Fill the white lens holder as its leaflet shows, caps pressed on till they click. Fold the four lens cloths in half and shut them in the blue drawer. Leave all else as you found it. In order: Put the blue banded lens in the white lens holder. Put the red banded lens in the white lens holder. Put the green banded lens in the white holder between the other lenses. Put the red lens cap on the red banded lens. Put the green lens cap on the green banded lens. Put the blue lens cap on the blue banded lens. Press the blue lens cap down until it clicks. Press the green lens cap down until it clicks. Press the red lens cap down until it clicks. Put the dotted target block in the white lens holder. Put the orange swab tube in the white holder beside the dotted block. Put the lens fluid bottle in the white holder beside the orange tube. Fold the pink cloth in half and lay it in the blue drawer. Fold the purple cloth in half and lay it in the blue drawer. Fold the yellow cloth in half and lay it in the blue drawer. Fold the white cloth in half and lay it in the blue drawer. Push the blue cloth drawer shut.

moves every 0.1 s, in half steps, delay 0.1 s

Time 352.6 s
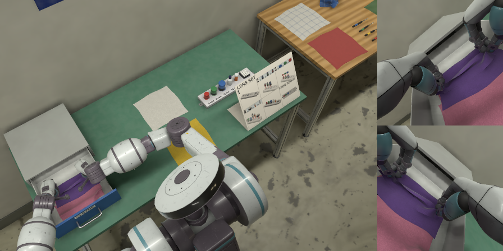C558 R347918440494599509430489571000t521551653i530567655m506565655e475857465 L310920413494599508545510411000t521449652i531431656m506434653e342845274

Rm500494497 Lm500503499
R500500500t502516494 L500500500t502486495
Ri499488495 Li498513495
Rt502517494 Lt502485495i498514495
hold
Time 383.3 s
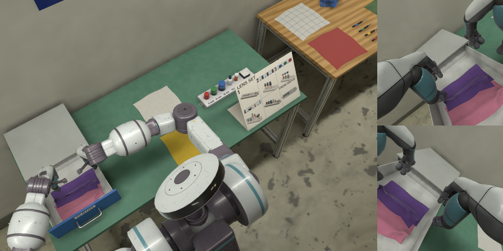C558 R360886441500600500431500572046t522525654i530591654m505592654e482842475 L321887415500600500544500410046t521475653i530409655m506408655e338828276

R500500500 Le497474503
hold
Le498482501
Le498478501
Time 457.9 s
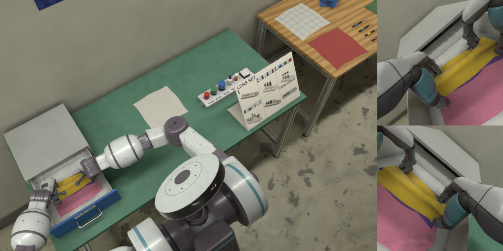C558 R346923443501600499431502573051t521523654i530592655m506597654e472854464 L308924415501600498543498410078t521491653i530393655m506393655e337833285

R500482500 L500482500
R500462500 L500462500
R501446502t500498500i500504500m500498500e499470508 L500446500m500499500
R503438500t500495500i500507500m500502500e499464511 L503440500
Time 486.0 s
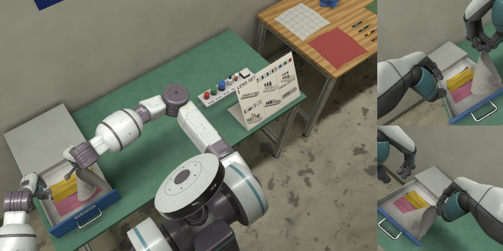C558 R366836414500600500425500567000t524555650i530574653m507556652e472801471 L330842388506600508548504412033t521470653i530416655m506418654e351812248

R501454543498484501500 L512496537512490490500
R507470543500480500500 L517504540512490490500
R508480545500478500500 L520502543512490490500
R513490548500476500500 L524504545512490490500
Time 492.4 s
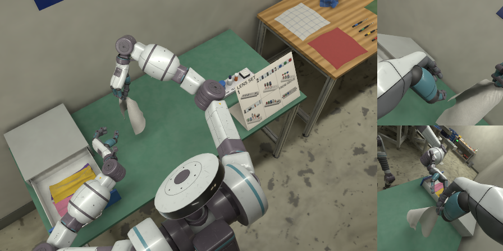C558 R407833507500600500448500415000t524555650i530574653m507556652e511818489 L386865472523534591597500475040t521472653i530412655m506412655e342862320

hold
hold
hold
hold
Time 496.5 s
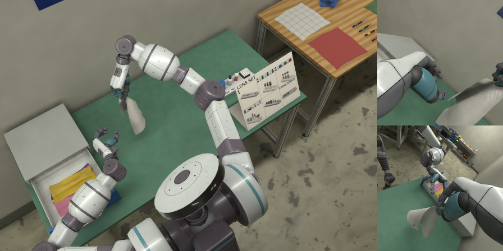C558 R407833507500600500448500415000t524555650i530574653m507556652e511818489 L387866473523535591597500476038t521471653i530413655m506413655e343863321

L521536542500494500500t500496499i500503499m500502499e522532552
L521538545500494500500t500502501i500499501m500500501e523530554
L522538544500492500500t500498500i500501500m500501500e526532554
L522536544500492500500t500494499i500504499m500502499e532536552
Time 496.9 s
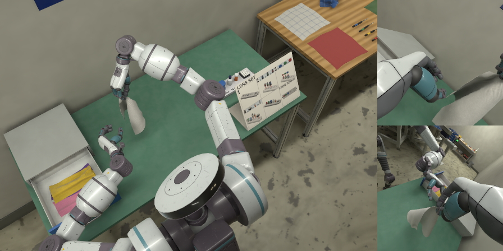C558 R407834507500600500448500415000t524555650i530574653m507556652e511819489 L390873482519534592598500480032t522467652i530416654m506415654e347870331

L521534542500494500500t500501500i500499500m500501500e539548545
R500500500 L519532539500494500500i500498501m500499501e547558536
L514528530500494500500i500497501m500499501
L508514519
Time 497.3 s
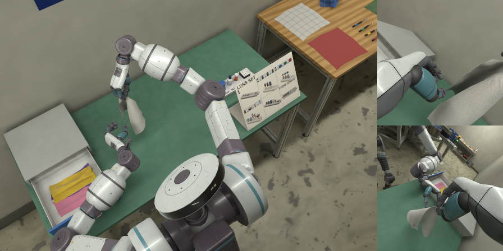C558 R407834507500600500448500415000t524555650i530574653m507556652e511819489 L394881490515534593599500484031t521467653i530415654m506415654e355879340

L503508507
hold
L500500500
hold
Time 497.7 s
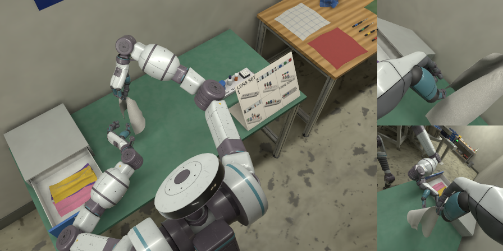C558 R407833507500600500448500415000t524555650i530574653m507556652e511818489 L396883493514534593599500486034t521469653i530415655m506415655e358882343

hold
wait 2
L499500506
L497502515
L496502527
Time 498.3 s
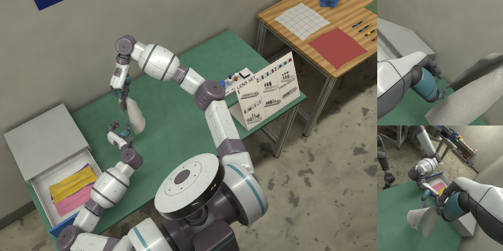C558 R407833507500600500448500415000t524555650i530574653m507556652e511818489 L396883494514534593599500486034t521469653i530415655m506415655e358882343

L495504535
L494504541e510498531
L494506541e509496534
L493504539e510496531
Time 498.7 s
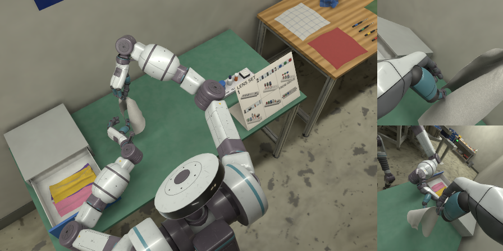C558 R407833507500600500448500415000t524555650i530574653m507556652e511818489 L394884501514534593599500485034t521469653i530415655m506415655e360882348

L495504538e511498530
L497500531e509498524
R500500500 L498504520e507500515
L499502508e505500509
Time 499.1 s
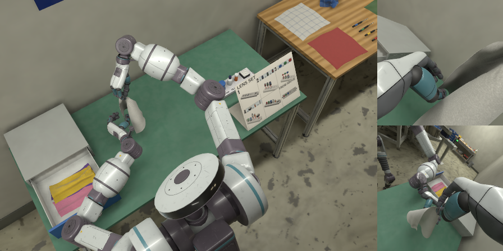C558 R407833507500600500448500415000t524555650i530574653m507556652e511818489 L393884508514534593599500485034t521469653i530415655m506415655e361882354

hold
hold
hold
L500500500
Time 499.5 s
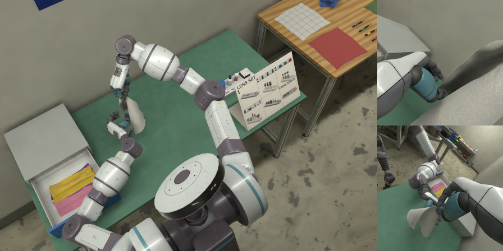C558 R407833507500600500448500415000t524555650i530574653m507556652e511818489 L393885509514534593599500486034t521469653i530415655m506415655e362882355

hold
hold
hold
hold
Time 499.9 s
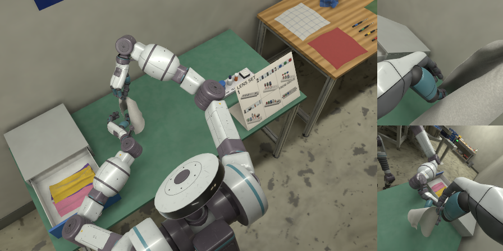C558 R407833507500600500448500415000t524555650i530574653m507556652e511818489 L393885509514534593599500486034t521469653i530415655m506415655e362882355

hold
hold
hold
hold
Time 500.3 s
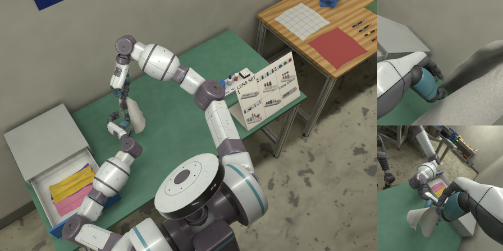C558 R407833507500600500448500415000t524555650i530574653m507556652e511818489 L393885509514534593599500486034t521469653i530415655m506415655e362882355

hold
hold
hold
hold
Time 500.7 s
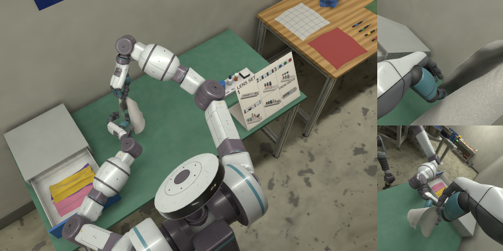C558 R407833507500600500448500415000t524555650i530574653m507556652e511818489 L393885509514534593599500486034t521469653i530415655m506415655e362882355

hold
hold
hold
hold
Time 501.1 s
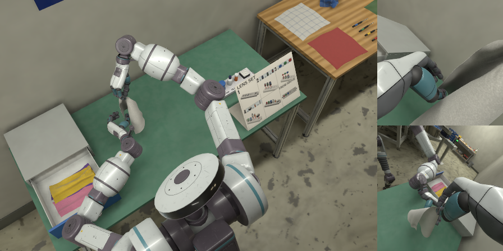C558 R407833507500600500448500415000t524555650i530574653m507556652e511818489 L393885509514534593599500486034t521469653i530415655m506415655e362882355

hold
hold
hold
Lt500497500i500504500m500504500
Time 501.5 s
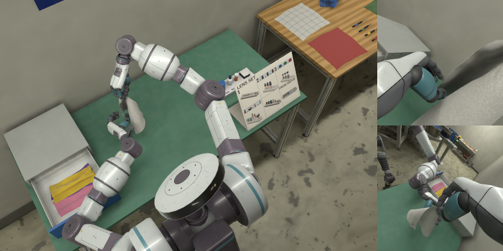C558 R407833507500600500448500415000t524555650i530574653m507556652e511818489 L393885509514534593599500486034t521469653i530415655m506415655e362882355

Lt500495500i500505500m500505500
Li500505500m500505500
Lt500496500i500505500m500506500
Lt500497500i500505500m500506500
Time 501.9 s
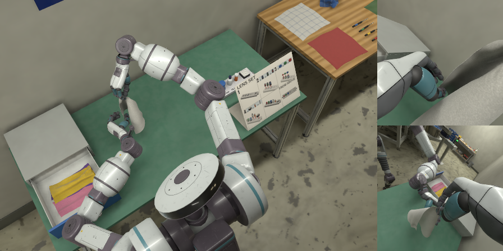C558 R407833507500600500448500415000t524555650i530574653m507556652e511818489 L393885509514534593599500486024t522464653i530420655m506420655e362882355

Li500505500m500506500
Lt500497501i500505500m500506500
Lt500497500i500505500m500506500
Lt500496500i500506500m500506500
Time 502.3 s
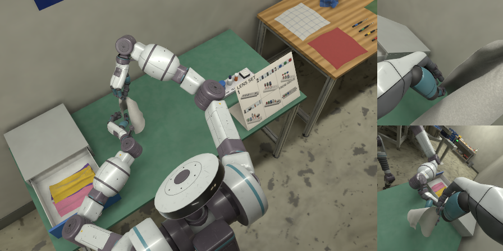C558 R407833507500600500448500415000t524555650i530574653m507556652e511818489 L393885509514534593599500486014t522461653i530426655m506428655e362882355

Lt500494500i500506500m500506500
Li500506500m500505500
Lt500495500i500506500
Lt500495500
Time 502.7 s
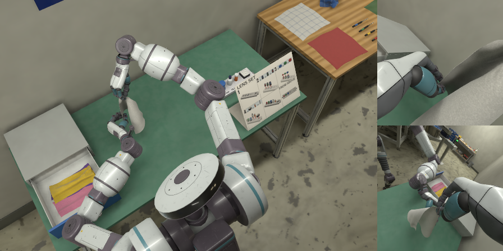C558 R407833507500600500448500415000t524555650i530574653m507556652e511818489 L393885509514534593599500486002t522456654i530433655m506435655e362882355

Lt499495500i500504500m500502500
Lt499494500i500505499m500505500
Lt500492499
Lt500495499m500502499
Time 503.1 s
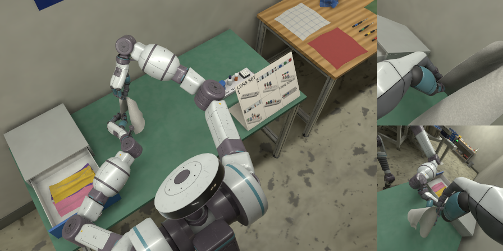C558 R407833507500600500448500415000t524555650i530574653m507556652e511818489 L393885509514534593599500486000t521454655i530435656m506437656e362882355

Lt501487496i499510497m500504497
Lt502479493i499514495m501507496
Lt503475491i499517493m501508496
hold
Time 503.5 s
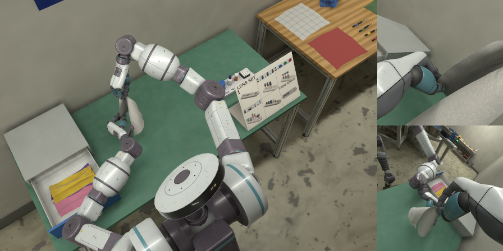C558 R407833507500600500448500415000t524555650i530574653m507556652e511818489 L393885509514534593599500486000t520453654i530436655m506438655e362882355

hold
hold
hold
hold
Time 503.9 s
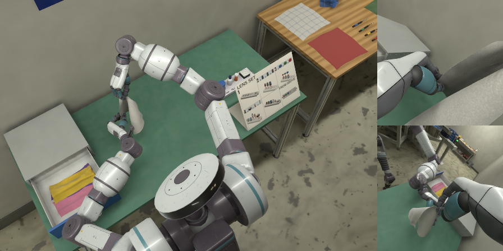C558 R407833507500600500448500415000t524555650i530574653m507556652e511818489 L393885509514534593599500486000t520452654i532438655m506438655e362882355

hold
hold
hold
hold
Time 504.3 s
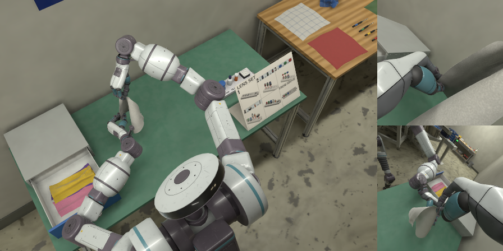C558 R407833507500600500448500415000t524555650i530574653m507556652e511818489 L393885509514534593599500486000t520452654i532438655m506438655e362882355

hold
hold
hold
hold
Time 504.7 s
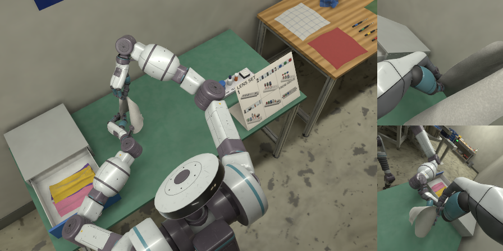C558 R407833507500600500448500415000t524555650i530574653m507556652e511818489 L393885509514534593599500486000t520452654i532438655m506438655e362882355

hold
hold
hold
hold
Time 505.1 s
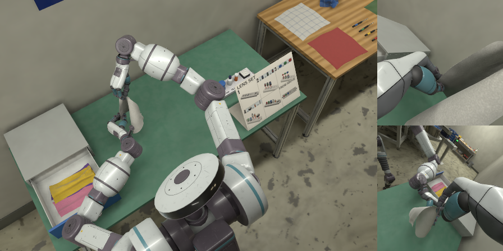C558 R407833507500600500448500415000t524555650i530574653m507556652e511818489 L393885509514534593599500486000t520452654i532438655m506438655e362882355

hold
hold
hold
R499500498500502500500 L497496497498500501500
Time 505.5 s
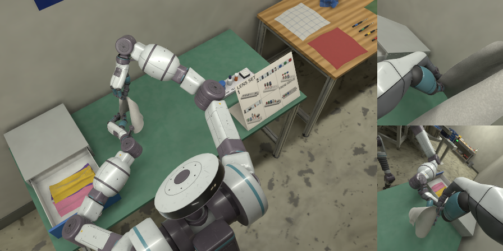C558 R407833507500600500448500415000t524555650i530574653m507556652e511818489 L393885509514534593599500486000t520452654i532438655m506438655e362882355

R499500496 L492492493495502504500
R498500491500504500500 L486484486491506508500
R497498487500506500500 L480478478486512509500
R495498484500508500500 L473470470483514511500e452442469
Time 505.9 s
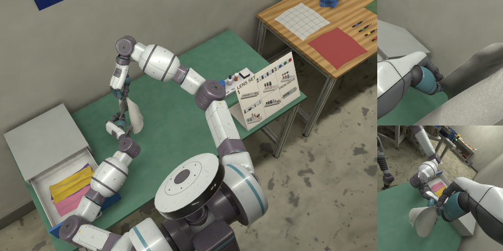C558 R407834506500600500446500416000t524555650i530574653m507556652e511819489 L391883507515539591598503483000t520452654i532438655m506438655e360879354

R495498481500508500500 L471468464480516514500e448432467
R496500480500508500500 L469468461479516515500e450430463
R498502478498510501500 L469474461479516515500e453434461
R496500480498510501500 L470472460479516515500
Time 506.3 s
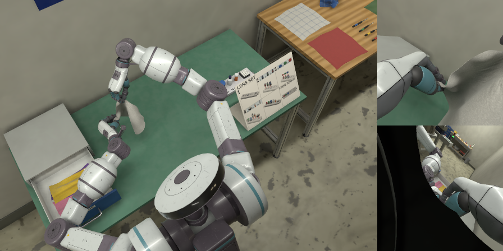C558 R406833502501600501441501419000t524555650i530574653m507556652e513820490 L385877499520552583595509472000t520452654i532438655m506438655e350867347

R498502478500508500500 L470476457477518513500
R497500477500508500500 L471472454477518513500
R497500477498508501500e515500503 L469474453479516515500
R495500478498508501500 L472472453479516515500
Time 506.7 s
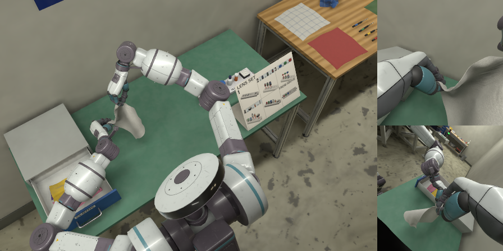C558 R405833497500600500436500423000t524555650i530574653m507556652e516821490 L379872490523566572590513459000t519451654i532438655m506438655e342854338

R498500481500508500500 L474472455479516515500e474434462
R496502480500508500500 L476470458477516513500e477434465
R498504478500506500500 L476470458477516513500e481438467
R495502478498506501500 L476468458477518513500e485444469
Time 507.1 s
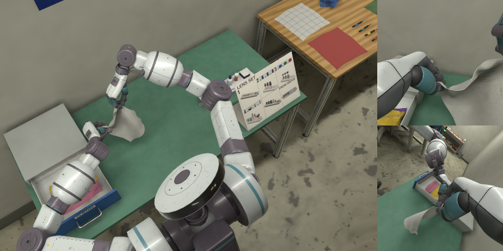C558 R405833493500600500431500427000t524555650i530574653m507556652e519821491 L374867480522578558583515447000t519451654i532438655m506438655e337842330

R495504478498508501500 L478468456479518515500e486446470
R496504480500508500500 L482466458479516515500e489448473
R498504478500508500500 L483466460479516515500
R498500478500508500500 L483460463479516512500
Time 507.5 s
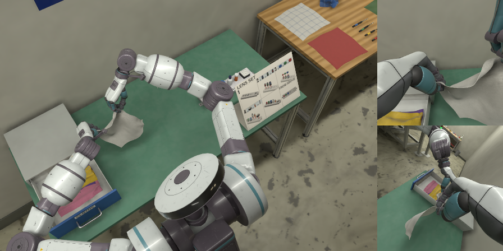C558 R404834488500600500428500431000t524555650i530574653m507556652e520823491 L370861470520588543575515435000t519451654i532438655m506438655e334831324

R496504480498506501500 L484466461477516513500
R496502480498506501500 L484462464479516515500
R495504478500508500500 L485460466479516515500
R495504478500508500500 L488458466477516513500
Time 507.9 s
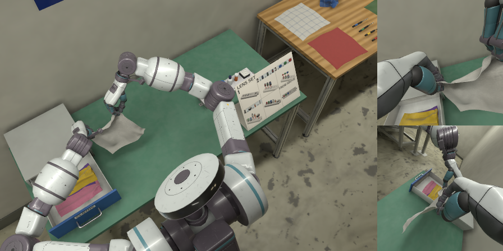C558 R403835484500600500424500435000t524555650i530574653m507556652e522824491 L366853462514595528565512425000t519451654i532438655m506438655e333822320

R495502478500506500500 L492456468477516513500
R496502480500506500500 L492456468479516515500e500456503
R495502478500506500500 L492456471480516514500
R498502481498506501500 L493458475482514512500
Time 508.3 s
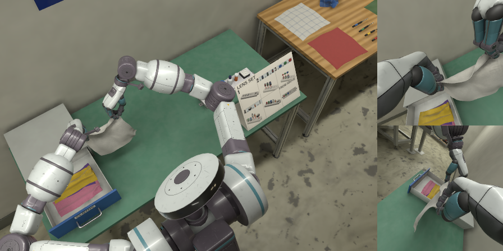C558 R402835479500600500421500439000t524555650i530574653m507556652e523824491 L364844454507599512555506417000t518451654i532438655m506438655e332814320

R497500484498506501500 L495462478483512511500
R497502490 L499474486486508509500
R498502494500502500500 L500484490491504505500
hold
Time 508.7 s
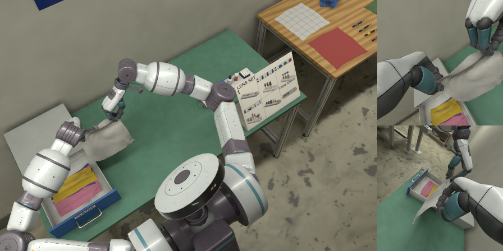C558 R402836476500600499419500441000t524555650i530574653m507556652e523825491 L363838450500600502548501412000t518451654i532438655m506438655e333809321

R499500498
hold
hold
hold
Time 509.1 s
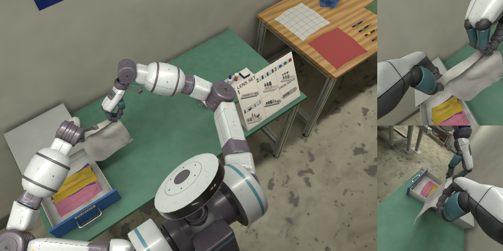C558 R401836476500600500419500442000t524555650i530574653m507556652e523825491 L363837449500600501548501412000t518451654i532438655m506438655e333808321

hold
hold
hold
hold
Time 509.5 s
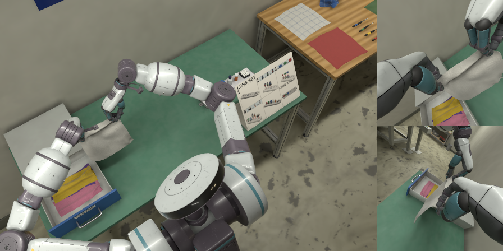C558 R401836476500600500419500442000t524555650i530574653m507556652e523825491 L363837449500600501548500412000t518451654i532438655m506438655e333808321

hold
hold
hold
hold
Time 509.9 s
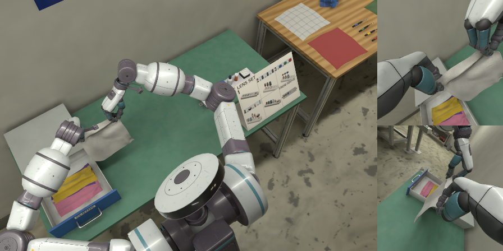C558 R401836476500600500419500442000t524555650i530574653m507556652e523825491 L363837449500600501548501412000t518451654i532438655m506438655e333808321

hold
hold
hold
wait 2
R495500497 L495498497498502501500
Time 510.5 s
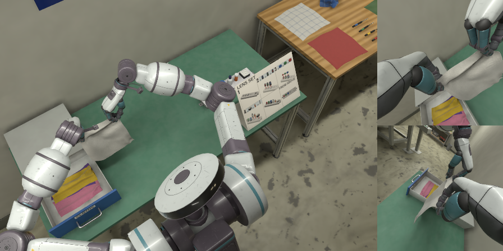C558 R401836476500600500419500442000t524555650i530574653m507556652e523825491 L363837449500600501548501412000t518451654i532438655m506438655e333808321

R488500492 L487498493
R475500482 L473496483498500504500
R461502475502502499500e471490495 L461496475497500505500
R451502468e461488493 L454494468495500507500
